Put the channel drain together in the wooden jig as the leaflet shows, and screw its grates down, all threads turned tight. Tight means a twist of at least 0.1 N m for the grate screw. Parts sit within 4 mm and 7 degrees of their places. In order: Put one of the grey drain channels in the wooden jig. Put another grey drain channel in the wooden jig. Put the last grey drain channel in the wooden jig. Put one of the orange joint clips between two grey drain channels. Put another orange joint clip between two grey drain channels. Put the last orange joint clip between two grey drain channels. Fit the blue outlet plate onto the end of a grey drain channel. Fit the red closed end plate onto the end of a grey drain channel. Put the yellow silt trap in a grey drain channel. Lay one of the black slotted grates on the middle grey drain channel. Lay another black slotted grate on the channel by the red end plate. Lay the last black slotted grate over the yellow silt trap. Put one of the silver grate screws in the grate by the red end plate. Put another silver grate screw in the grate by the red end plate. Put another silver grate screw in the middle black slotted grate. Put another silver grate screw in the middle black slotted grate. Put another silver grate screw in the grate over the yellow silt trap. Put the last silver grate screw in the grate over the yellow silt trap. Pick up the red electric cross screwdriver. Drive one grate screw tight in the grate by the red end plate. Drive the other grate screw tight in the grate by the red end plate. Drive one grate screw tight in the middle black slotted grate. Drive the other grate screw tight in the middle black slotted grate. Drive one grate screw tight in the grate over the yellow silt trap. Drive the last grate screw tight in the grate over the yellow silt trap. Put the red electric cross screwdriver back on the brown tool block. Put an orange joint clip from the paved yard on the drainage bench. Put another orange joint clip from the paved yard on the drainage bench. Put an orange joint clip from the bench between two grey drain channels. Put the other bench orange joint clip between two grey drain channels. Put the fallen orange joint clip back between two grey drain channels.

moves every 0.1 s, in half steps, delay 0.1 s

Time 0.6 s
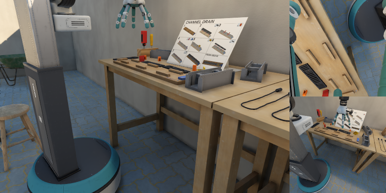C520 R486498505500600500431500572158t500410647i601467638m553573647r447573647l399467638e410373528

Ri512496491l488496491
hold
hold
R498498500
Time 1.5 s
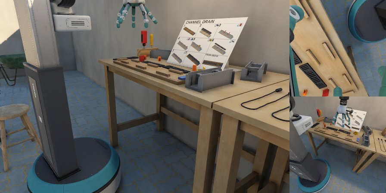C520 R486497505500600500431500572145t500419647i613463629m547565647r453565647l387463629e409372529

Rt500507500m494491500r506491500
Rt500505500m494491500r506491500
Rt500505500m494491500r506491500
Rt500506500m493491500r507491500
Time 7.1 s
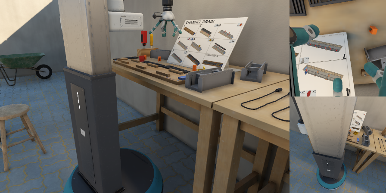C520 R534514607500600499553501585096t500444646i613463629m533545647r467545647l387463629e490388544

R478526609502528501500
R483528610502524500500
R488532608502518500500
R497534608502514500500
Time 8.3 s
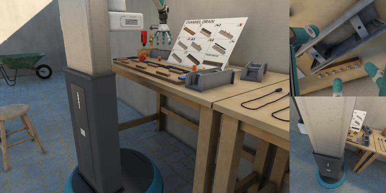C520 R534531664500600499571501570096t500444646i613463629m533545647r467545647l387463629e495434576

hold
hold
hold
R500496494
hold
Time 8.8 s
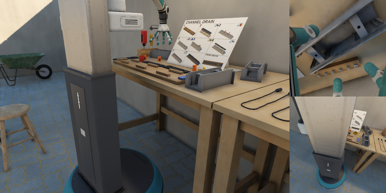C520 R534531664500600500571500570096t500444646i613463629m533545647r467545647l387463629e495433576

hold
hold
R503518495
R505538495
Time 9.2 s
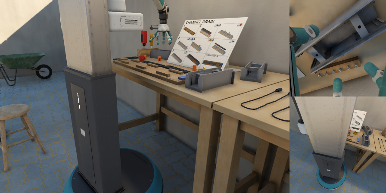C520 R534531663500600500571500570096t500444646i613463629m533545647r467545647l387463629e495434576

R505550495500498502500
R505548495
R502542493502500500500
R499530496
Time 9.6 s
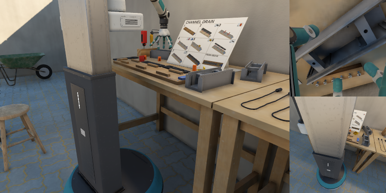C520 R535543663499600500571501571096t500444646i613463629m533545647r467545647l387463629e497440577

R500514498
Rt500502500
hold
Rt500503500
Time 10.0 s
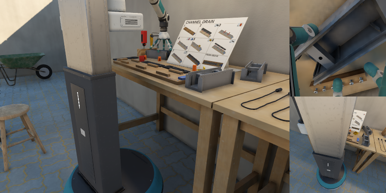C520 R535546663500600500571500571097t500442647i613463629m533545647r467545647l387463629e497441577

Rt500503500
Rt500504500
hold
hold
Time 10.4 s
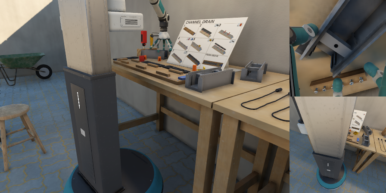C520 R535546663500600500571500571096t500444647i613463629m533545647r467545647l387463629e497441577

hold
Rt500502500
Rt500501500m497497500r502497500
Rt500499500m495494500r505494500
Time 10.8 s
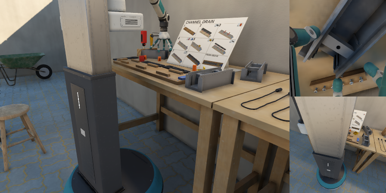C520 R535546663500600500571500571094t500446647i613463629m532545647r467545647l387463629e497441577

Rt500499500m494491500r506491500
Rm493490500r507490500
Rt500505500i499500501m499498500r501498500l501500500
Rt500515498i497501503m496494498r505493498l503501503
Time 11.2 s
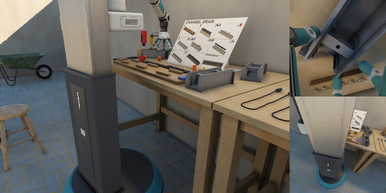C520 R535546663500600500571500571081t500445647i613463629m526536647r472538647l387463629e497441577

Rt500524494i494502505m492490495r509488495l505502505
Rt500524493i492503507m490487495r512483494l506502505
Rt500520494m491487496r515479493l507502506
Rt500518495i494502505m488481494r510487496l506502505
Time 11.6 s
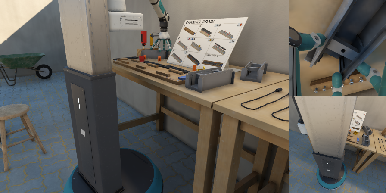C520 R535546663500600500571500571059t500459644i606466635m523535645r482524642l394466636e497441577

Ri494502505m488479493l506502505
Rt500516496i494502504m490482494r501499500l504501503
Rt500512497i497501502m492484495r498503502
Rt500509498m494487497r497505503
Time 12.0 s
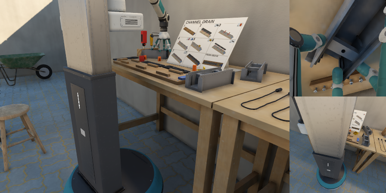C520 R535546663500600500570500571054t500459646i597468642m522535646r486519641l400467640e497441577

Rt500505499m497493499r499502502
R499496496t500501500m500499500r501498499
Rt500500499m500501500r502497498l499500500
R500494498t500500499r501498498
